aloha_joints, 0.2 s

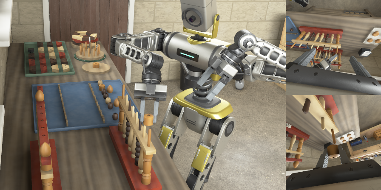R joints 97 -4 -86 69 73 -63 38, 541 176 296, 48 41 -77, -65 76 0, 32. L joints -16 100 52 121 117 -81 4, 367 275 395, 41 -34 -85, 64 77 0, 110. Torso joints 393. Base. Camera 1392 913 918, -67 -61 -43, -69 72 6
[-0.286, 1.753, 0.905, 2.120, 2.037, -1.418, 0.062, 1.00, 1.700, -0.074, -1.502, 1.207, 1.273, -1.102, 0.658, 0.29, 0.393, 0.000, 0.000, 0.000]

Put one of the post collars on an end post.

[-0.286, 1.752, 0.905, 2.121, 2.037, -1.417, 0.062, 1.00, 1.691, -0.125, -1.509, 1.151, 1.250, -1.090, 0.669, 0.00, 0.393, 0.000, 0.000, 0.000]
